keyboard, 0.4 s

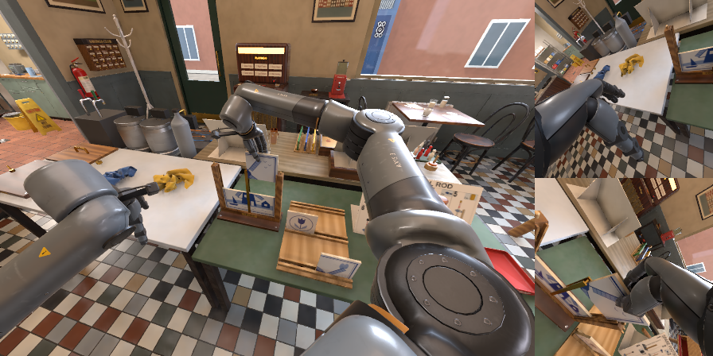R -36 357 598, 30 95 -7, 10 4 99, 1, tips 17 36 123, 24 55 124, 6 52 124, -13 50 120. L -321 365 291, 0 100 0, 53 0 -85, 96, tips 17 13 122, 29 -106 123, 6 -107 125, -18 -107 121. Base. Head -32 38. Camera 726, 0 61 79, 100 0 0

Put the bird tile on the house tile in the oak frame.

R> f70 x1 thumb -2 0 1 middle 0 -1 -1 ring 0 2 0
